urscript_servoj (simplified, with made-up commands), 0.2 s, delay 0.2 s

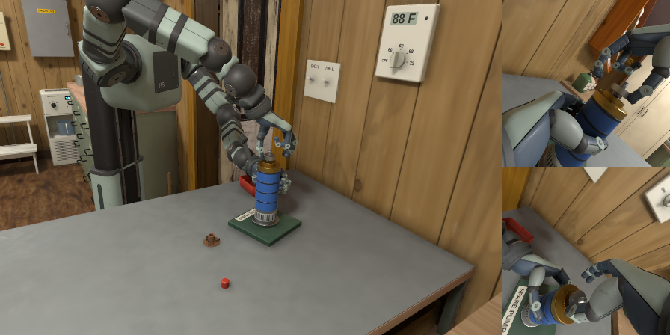R joints 134 40 28 98 18 -16 -64, 566 -227 201, 0 0 -100, 79 61 1, 51, tips 12 7 104, 20 70 106, 5 71 105, -8 34 56. L joints 46 -4 99 60 -23 7 -45, 560 -238 125, 15 -99 -2, -99 -15 -1, 52, tips 13 -6 104, 17 -71 105, 3 -71 105, -10 -69 102. Torso joints 808. Base. Camera 752 -984 470, -29 88 -37, 95 32 4
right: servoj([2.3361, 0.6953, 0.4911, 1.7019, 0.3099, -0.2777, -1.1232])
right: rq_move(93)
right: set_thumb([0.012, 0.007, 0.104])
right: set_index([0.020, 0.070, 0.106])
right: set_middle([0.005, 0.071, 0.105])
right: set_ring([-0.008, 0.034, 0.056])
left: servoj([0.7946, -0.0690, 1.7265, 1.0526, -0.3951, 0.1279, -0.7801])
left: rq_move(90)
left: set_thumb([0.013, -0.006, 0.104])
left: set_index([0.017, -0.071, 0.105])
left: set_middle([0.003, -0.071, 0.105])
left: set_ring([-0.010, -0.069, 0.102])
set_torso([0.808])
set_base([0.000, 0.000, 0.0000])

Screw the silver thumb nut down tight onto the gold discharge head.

right: servoj([2.2787, 0.6221, 0.5304, 1.6309, 0.2970, -0.2863, -1.0808])
right: rq_move(102)
right: set_thumb([0.013, 0.009, 0.104])
left: servoj([0.7953, -0.0711, 1.7272, 1.0489, -0.3924, 0.1275, -0.7783])
left: rq_move(137)
left: set_thumb([0.014, -0.024, 0.103])
left: set_index([0.018, -0.062, 0.104])
left: set_middle([0.003, -0.066, 0.104])
left: set_ring([-0.010, -0.066, 0.101])
set_base([0.000, 0.000, -0.0001])
